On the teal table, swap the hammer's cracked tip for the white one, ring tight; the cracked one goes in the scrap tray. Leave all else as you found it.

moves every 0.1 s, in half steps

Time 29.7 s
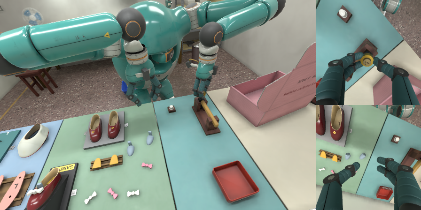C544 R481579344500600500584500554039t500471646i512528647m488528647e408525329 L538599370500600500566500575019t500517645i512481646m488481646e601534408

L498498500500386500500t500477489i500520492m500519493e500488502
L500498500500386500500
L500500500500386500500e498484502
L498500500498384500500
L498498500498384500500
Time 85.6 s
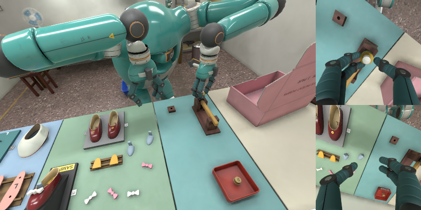C544 R483580345500600500583500555050t500466645i512533647m488533646e410526327 L539600369500600499578501562025t500522644i512474647m488485645e602534409

Lt500507501m500483501
L496498502t500506501i500498500m500482501
L498486500500496500500m500492501
L500470500500492500500i500501500m500500501
L504452502500484500500
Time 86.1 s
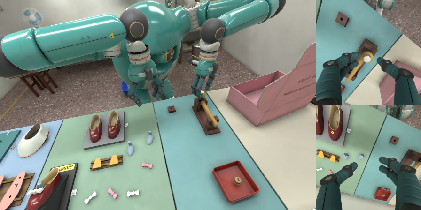C544 R483580345500600500583500555050t500466645i512533647m488533646e410526327 L538597370499600499576501564042t500529645i512471647m488468646e601533409

L512442502500476500500t500506500i500496500m500498500e503464516
L538448506500468500500t500511500i500490500m500492500e517464535
L566464511502460500500i500491500
L582478513502458500500
L584484513500460500500t500502500
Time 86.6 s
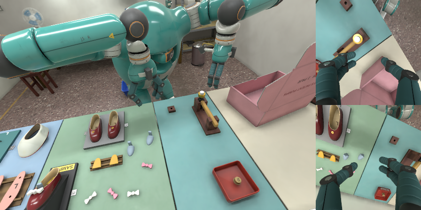C544 R483580345500600500583500555050t500466645i512533647m488533646e410526327 L553585372500600499550501587059t500539645i512463647m488463647e607526420

L574486511500464500500
L562490510500468500500
L544492506500478500500
L530496503500486500500e505492520
L514498503
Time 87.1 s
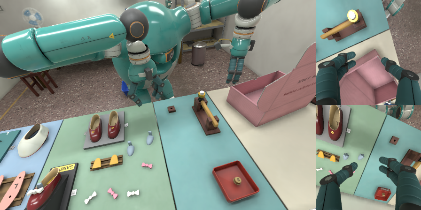C544 R483580345500600500583500555050t500466645i512533647m488533646e410527327 L565583374499600499530501595060t500539645i512462647m488462647e613525431

hold
hold
hold
hold
hold
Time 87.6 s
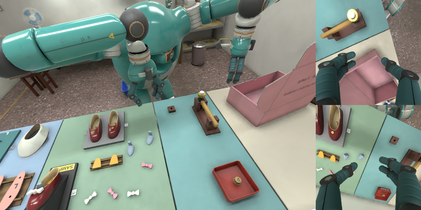C544 R483580345500600500583500555050t500466645i512533647m488533646e410527327 L566583374499600499530501595060t500539645i512462647m488462647e613525432

hold
hold
hold
hold
hold
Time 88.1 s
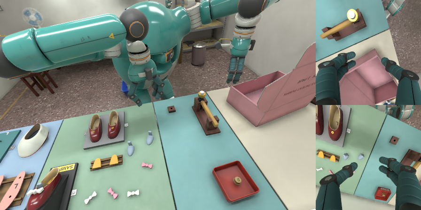C544 R483580345500600500583500555050t500466645i512533647m488533646e410527327 L566583374499600499530501595060t500539645i512462647m488462647e613525432

done
